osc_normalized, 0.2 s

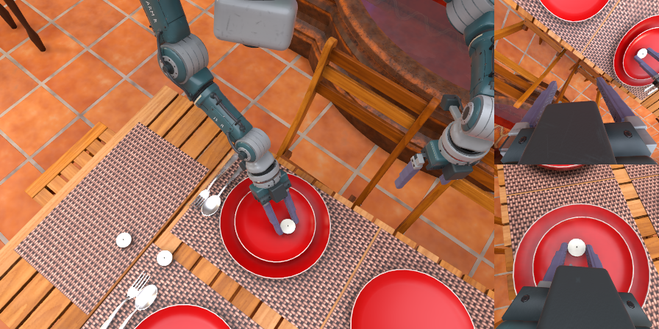R 406 41 756, 53 31 -79, 50 -87 0, 36. L 397 295 941, 0 0 -100, 0 -100 0, 80. Camera 654 -75 1636, -42 4 -91, 10 100 0

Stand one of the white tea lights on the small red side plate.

[0.002, -0.006, -0.008, 0.002, -0.001, -0.009, -0.21, 0.000, 0.000, 0.000, 0.000, 0.000, 0.000, -1.00]
